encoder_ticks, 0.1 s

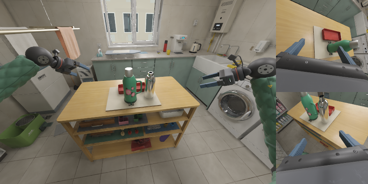R joints 8 52 32 130 -85 89 -13, 562 -460 312, 57 60 -56, 73 -69 1, 110. L joints 61 60 -40 117 76 -69 -135, 785 289 324, 62 -45 -64, -23 -89 40, 110. Torso joints 646. Base. Head -8 35. Camera 147 -13 572, 81 -11 -58, -14 -99 0
2139,2642,2416,3528,1086,3062,1900,110,2740,2733,1596,3384,2909,1265,512,110,646,0,0,2048,1958,2445

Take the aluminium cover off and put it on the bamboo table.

2149,2648,2394,3536,1072,3048,1921,82,2740,2733,1596,3384,2909,1265,512,110,646,0,0,2048,1958,2445
